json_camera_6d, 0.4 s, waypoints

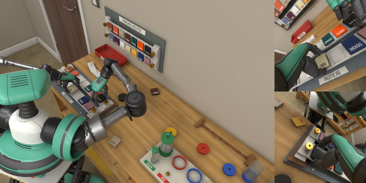R -213 35 1317, -1 67 74, -73 50 -47, 46, tips 15 17 124, 24 78 125, 6 78 125, -10 43 56, -22 42 51. L -397 -20 1369, 2 68 74, -74 51 -45, 46, tips 15 -17 124, 23 -77 125, 6 -77 125, -10 -43 56, -22 -42 51. Base. Camera 1042, -1 -68 -73
{"right": {"position": [-0.213, 0.035, 1.317], "rotation": [0.683, 0.547, -0.484, -0.730, 0.498, -0.468], "gripper": 0.046, "thumb": [0.015, 0.017, 0.124], "index": [0.024, 0.078, 0.125], "middle": [0.006, 0.078, 0.125], "ring": [-0.010, 0.043, 0.056], "little": [-0.022, 0.042, 0.051]}, "left": {"position": [-0.397, -0.020, 1.369], "rotation": [0.678, 0.533, -0.506, -0.735, 0.510, -0.447], "gripper": 0.046, "thumb": [0.015, -0.017, 0.124], "index": [0.023, -0.077, 0.125], "middle": [0.006, -0.077, 0.125], "ring": [-0.010, -0.043, 0.056], "little": [-0.022, -0.042, 0.051]}, "base": [0.000, 0.000, 0.000]}

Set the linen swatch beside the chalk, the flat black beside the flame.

{"right": {"position": [-0.213, 0.038, 1.320], "rotation": [0.680, 0.543, -0.493, -0.733, 0.498, -0.463], "gripper": 0.048, "thumb": [0.015, 0.015, 0.125], "index": [0.024, 0.079, 0.125], "middle": [0.006, 0.079, 0.125], "ring": [-0.010, 0.042, 0.057], "little": [-0.021, 0.041, 0.052]}, "left": {"position": [-0.397, -0.017, 1.372], "rotation": [0.675, 0.535, -0.508, -0.738, 0.503, -0.450], "gripper": 0.048, "thumb": [0.015, -0.015, 0.124], "index": [0.023, -0.079, 0.125], "middle": [0.006, -0.079, 0.125], "ring": [-0.010, -0.042, 0.056], "little": [-0.021, -0.041, 0.051]}, "base": [0.000, 0.000, 0.000]}
